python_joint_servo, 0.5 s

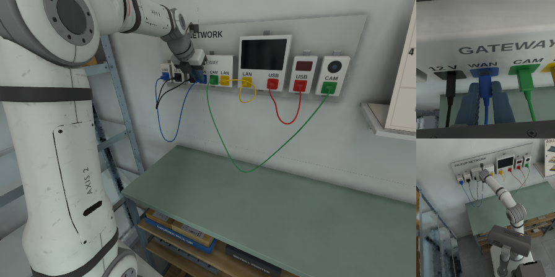R joints -20 8 88 -12 46 -161, 638 177 401, 64 8 -76, 12 -99 -1, 15. Torso joints 469. Base. Camera 44 -264 549, 72 50 -49, 55 -83 -4
arm.servo_j([-0.350, 0.140, 1.531, -0.204, 0.795, -2.813])
arm.gripper.move(0.015)
torso.move(0.469)
base.move(0.000, 0.000, 0.000)

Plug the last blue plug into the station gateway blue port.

arm.servo_j([-0.342, 0.182, 1.485, -0.199, 0.791, -2.824])
arm.gripper.move(0.000)
